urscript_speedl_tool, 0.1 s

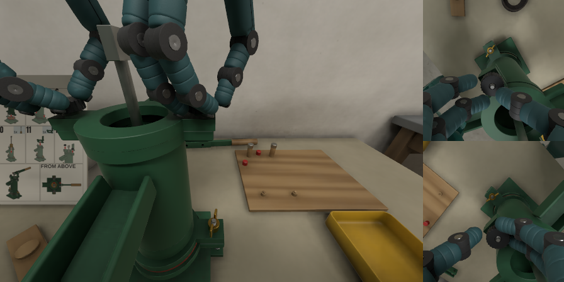R -3 34 140, 1 100 0, -71 1 -71, 20, tips 0 -21 144, 12 10 144, -12 24 146. L -130 29 139, 0 100 0, 57 0 82, 12, tips 0 11 140, 12 -25 147, -12 -11 144. Base. Head 0 30. Camera 308, 0 50 87, 100 0 0

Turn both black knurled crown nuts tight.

speedl(in_tool([0.000, 0.004, -0.032, -0.02, 0.01, -0.42]), a=5) # right
rq_move(186) # right
set_thumb([0.000, 0.000, 0.000]) # right
set_index([0.000, 0.032, 0.005]) # right
set_middle([0.000, 0.000, 0.000]) # right
speedl(in_tool([0.001, 0.002, -0.054, 0.00, 0.00, 0.00]), a=5) # left
rq_move(192) # left
set_thumb([0.000, 0.030, 0.010]) # left
set_index([0.000, 0.000, 0.000]) # left
set_middle([0.000, 0.000, 0.000]) # left
set_base([0.000, 0.000, 0.00])
set_head([0.00, 0.00])
